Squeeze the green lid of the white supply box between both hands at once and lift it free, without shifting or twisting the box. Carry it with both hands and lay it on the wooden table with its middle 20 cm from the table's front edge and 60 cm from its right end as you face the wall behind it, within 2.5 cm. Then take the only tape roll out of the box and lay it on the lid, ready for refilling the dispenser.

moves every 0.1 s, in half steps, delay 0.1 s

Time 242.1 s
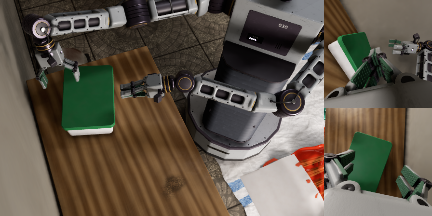C560 R419779433524591466403519484112e490757505 L477785428403521491479402498000e637784420

R520540508e513510469 L505540507e475520517
R520536508e514504471 L505534504e476518514
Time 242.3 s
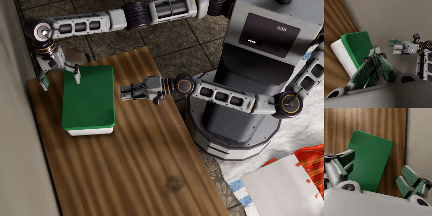C560 R419782433524591466403519484112e490761504 L477789428403521491479402498000e636787420

R520538508e514506471 L505538504e476522514
R518546509e512516472 L505546504e477528516
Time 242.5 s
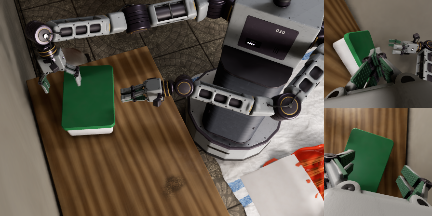C560 R419787433524591466403519484112e491765504 L477794428403521491479402498000e636791420

R519546506e512514472 L503544505e477526516
R517544508e512512472 L503542505e477524516
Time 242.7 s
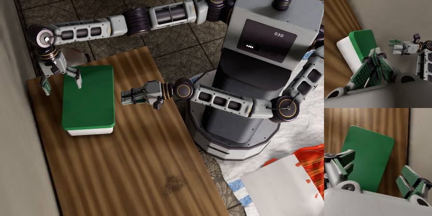C560 R419791433524591466403519484112e491769504 L477797428403521491479402498000e636796420

R517538510e512510472 L506538505e477522513
R520540508e512512472 L506540505e479524515
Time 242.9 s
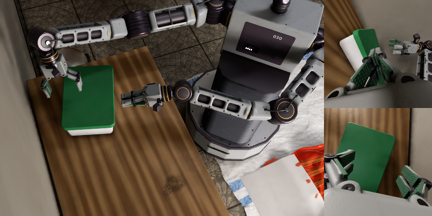C560 R419795433524591466403519484112e491773504 L477801428403521491479402498000e636800420

R520540508e512512472 L503540505e477522516
R519542506e513512474 L502540503e477522516
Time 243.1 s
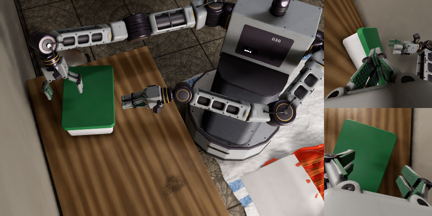C560 R419799433524591466403519484112e491777504 L477805428403521491479402498000e636804420

R517536508e512508472 L503534505e477520513
R518526509e516496470 L505524504e479516512
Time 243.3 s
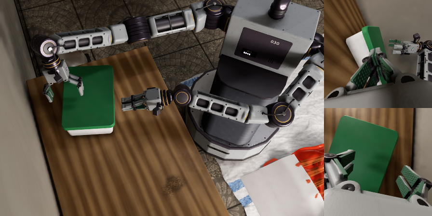C560 R419803433524591466403519484112e491781504 L477809428403521491479402498000e636808420

Re516486470 L506512505
hold
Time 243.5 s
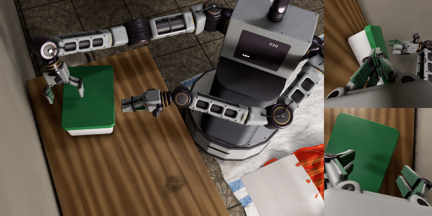C560 R419804433524591466403519484112e491782503 L477811428403521491479402498000e636810420

R520502508
L503506505
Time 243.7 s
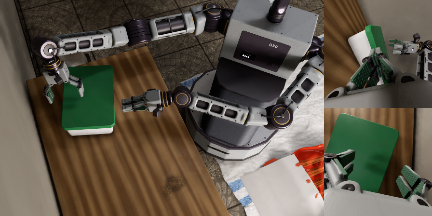C560 R419803433524591466403519484112e491781502 L478810428403521491479402498000e636810420

hold
hold
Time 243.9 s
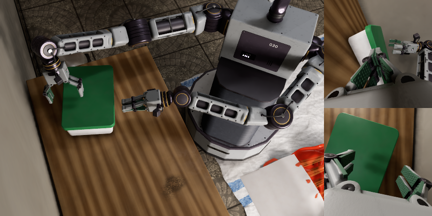C560 R419804433524591466403519484112e492781502 L477810428403521491479402498000e636810420

R522512504498502501500 L502508506
R523518501497502502500 L499514506
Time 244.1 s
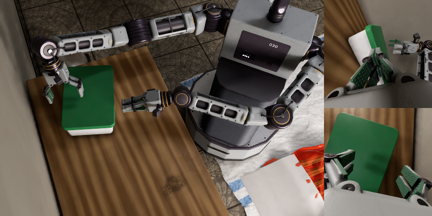C560 R419804432523591466403519484112e491782503 L477811428403521491479402498000e636810420

R523518506498502504500 L497520507
R527516508 L495522506
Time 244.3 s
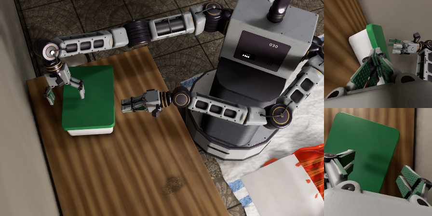C560 R420806432522591465403517484112e490787505 L476812429403521492479402498000e635811421

R531518506497502502500 L490524507
R531518503 L485522506
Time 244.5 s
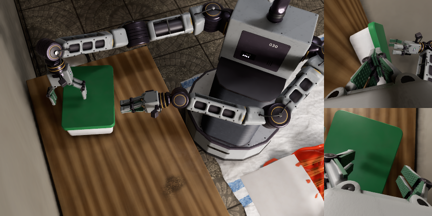C560 R423807432520591465402516485112e489793509 L475815429403521491479402498000e634812422

R527514503 L485518506
R527508503 L486510505
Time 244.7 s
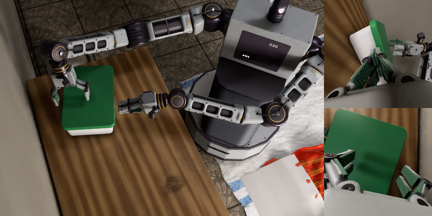C560 R425809432520591464402516485112e488796512 L472817429403521491479402498000e632812424

R525502505 L488506508
R524500503 L491504508
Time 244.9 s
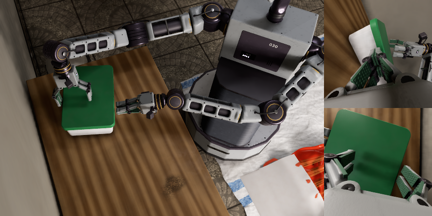C560 R427809433520591464402515485112e488798514 L470817429403521491479402498000e630811426

R518502502 L493504507
R520502498 L494504509
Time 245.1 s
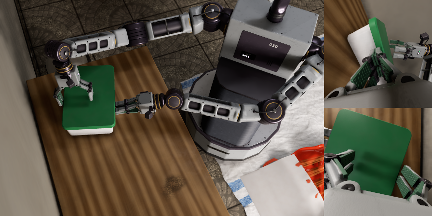C560 R427809433519591464402515486112e488798515 L470817429403521491479402498000e630811426

hold
hold
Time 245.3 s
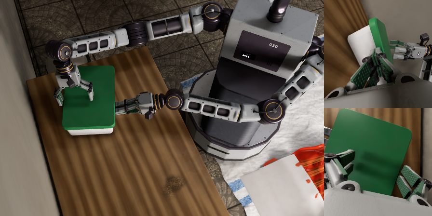C560 R428809433519591464402514486112e488799515 L470817429403521491479402498000e630811426

hold
hold
R519494499e505480475 L493498515e466466528
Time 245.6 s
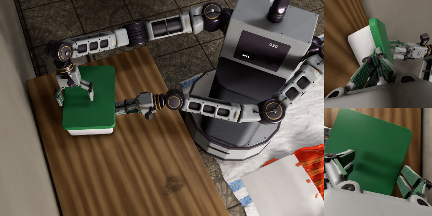C560 R428809433519592464402514486112e488799515 L470817429403521491479402498000e630811426

R519482499e505468475 L493484515e466452528
R518466498e505454472 L493466515e466440531
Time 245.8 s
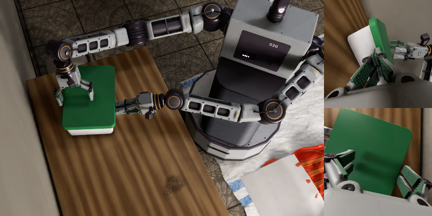C560 R428807433519592464402514486112e488796516 L470815428403521491479402498000e630808426

R518454498e507446468 L493456515e466432531
R518446498e507440464 L493448515e464426529
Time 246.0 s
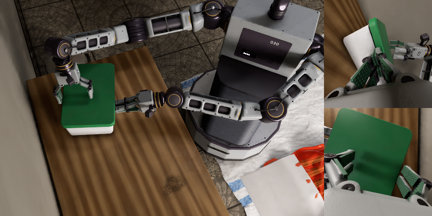C560 R427802433519592464402514486112e488791516 L470809428403521491479402498000e630803426

R518452498e508444465 L494454516e464432529
R518460498e507450468 L494464516e466438531
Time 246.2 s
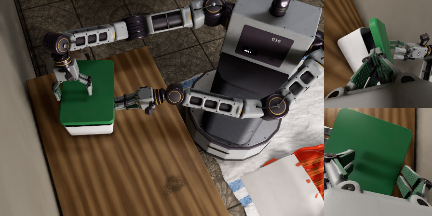C560 R427796433519592464402514486112e488786515 L470803428403521491479402498000e630798425

R519468499e507454471 L495470513e466442531
R519466499e507452468 L495468513e466440531
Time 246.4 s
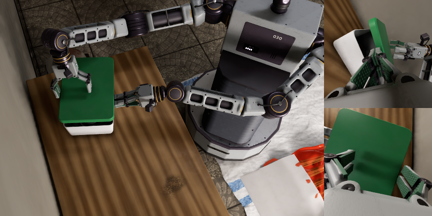C560 R427792433519592464402514486112e488782516 L470800428403521491479402498000e630794425

R518462498e507450468 L494464516e464436532
R518462498e507450468 L494466516e464438532
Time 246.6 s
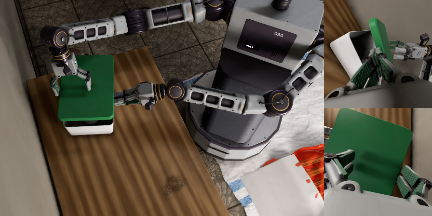C560 R427787433519592464402514486112e488778516 L470795429403521491479402498000e630789425

R519464499e507452468 L495468513e464442532
R519468499e507454468 L495472513e465442534
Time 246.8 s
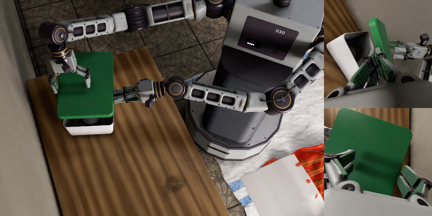C560 R427783433519592464402514486112e488774516 L470791429403521491479402498000e630785425

R518476498e507458471 L495480513502502499500e463444535
L496494515e465460534
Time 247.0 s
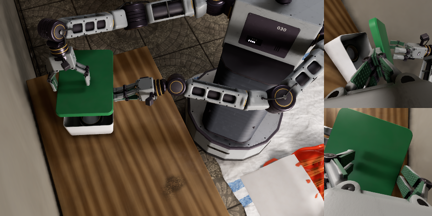C560 R427780433519592464402514486112e488770516 L470788428403521491479402498000e630782425

Le462474533
hold
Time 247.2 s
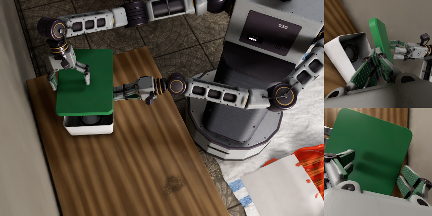C560 R428780433519592465402514486112e488769516 L470788429403521491479402498000e630781426

R518500498 L493504515
hold
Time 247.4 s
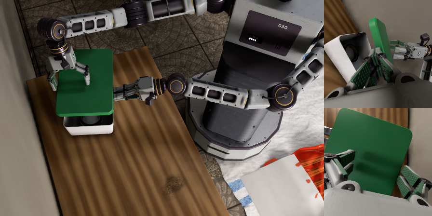C560 R427780433519592464402514486112e488769516 L470788428403521491479402498000e630781426

R520500498 L497502514
R530502487 L505504504
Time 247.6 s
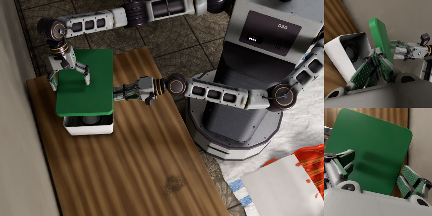C560 R428780433519592464402514486112e488769517 L470788428403521491479402498000e631781425

R542506473 L518506490501502497500
R558508458 L530510477501502494500
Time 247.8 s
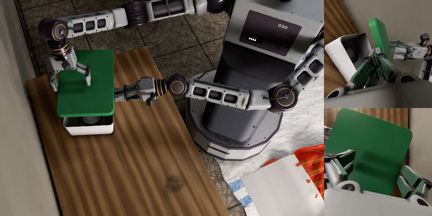C560 R430780430519592464402514486112e488770516 L472788426403522491478402498000e633781423

R567510449499498496500 L539510468502500489500
R577512440 L549510459502500482500
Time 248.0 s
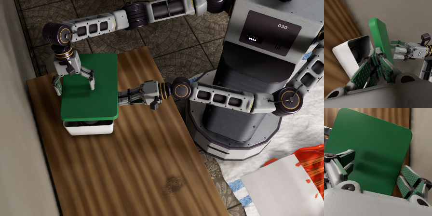C560 R435781425518592465402514486112e488772515 L478789421404525491475403498000e637779418

R586514431499496496500 L557510449502500474500
R590518426 L561510444505498468500e504440485
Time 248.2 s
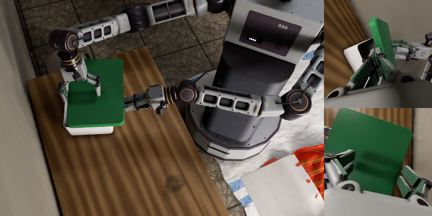C560 R442783418518592465402514485112e489774512 L485790414406534490466406497000e643772412

R587518426498496494500 L559510445504498463500e498456497
R585518429 L555510450506500462500e485464506
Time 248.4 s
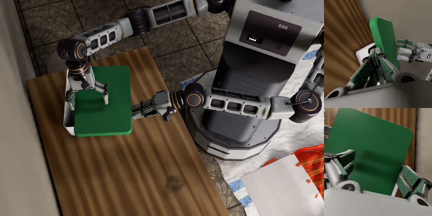C560 R449785411518592465402514484112e491776508 L492791407412546490454411495000e648767409

R581514434497496495500 L553506449506500462500
R580514436 L550506453506498462500
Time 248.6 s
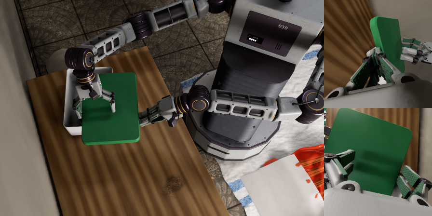C560 R456786404519592465402513483112e492777505 L499792401419559491442419494000e650763407

R581516437498496494500e530510434 L550508453506498462500
R583516433e533508429 L554506451506498462500
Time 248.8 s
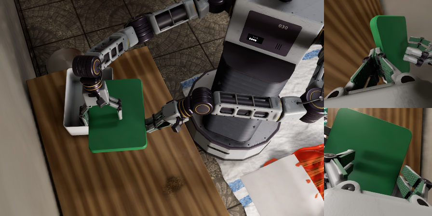C560 R464788396519592465403514482112e494779501 L507794393432573491428431491000e651760407

R586516431499496496500e534504430 L557506449507498464500
R588516427499496496500 L559506445506498467500
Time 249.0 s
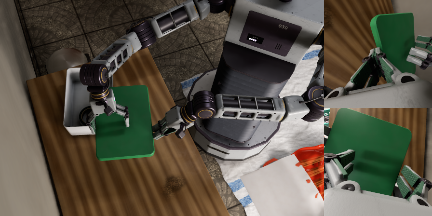C560 R469790390519592465403513482112e497780495 L512794388440580492421440490000e651757407

R592518425 L564512441505498468500
R593522424 L566516437503498473500
